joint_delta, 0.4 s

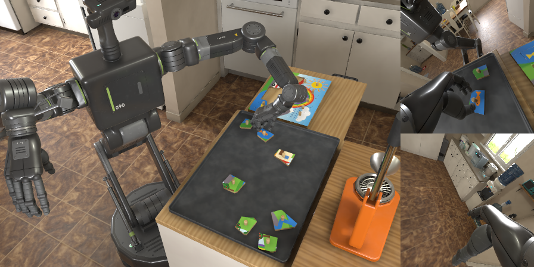R joints 124 46 -80 74 -107 104 -136, 531 -350 460, 0 0 -100, 92 -39 0, 96, tips 15 -12 123, 21 106 124, 4 106 125, -13 107 122, -28 104 102. L joints 102 78 -118 88 123 -95 -130, 312 452 53, 0 -1 -100, 70 72 0, 27, tips 15 -26 125, 24 -68 126, 6 -68 126, -10 -40 66, -21 -39 60. Torso joints 297. Base. Camera 1195 -278 1102, -66 32 -68, 51 86 -8

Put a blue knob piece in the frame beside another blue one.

L492497499496501505495500t500500500i500500500m500500500r500500499l500500500 B500500500
